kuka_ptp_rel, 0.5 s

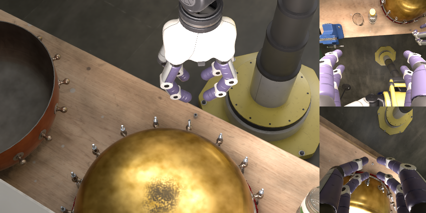R joints 116 17 -99 99 113 -84 -49, 600 -12 117, 1 1 -100, -62 78 0, 26, tips 30 -26 234, 29 26 235, -29 26 234, -29 -25 235. L joints 153 47 -114 104 -45 104 -36, 492 353 399, 0 0 -100, 0 -100 0, 202, tips 29 117 235, 29 -117 235, -29 -117 235, -29 117 235. Torso joints 533. Camera 1131 300 1101, -38 -31 -87, -58 81 -3

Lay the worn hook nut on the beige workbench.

R: PTP_REL {A1 1.47, A2 -0.02, A3 0.65, A4 -0.98, A5 1.57, A6 -1.28, A7 -0.70}
R: GRIP(26.3)
L: PTP_REL {A1 0.04, A2 -0.06, A3 0.03, A4 -0.10, A5 0.05, A6 0.07, A7 -0.02}
SET_torso({t1 -0.9})
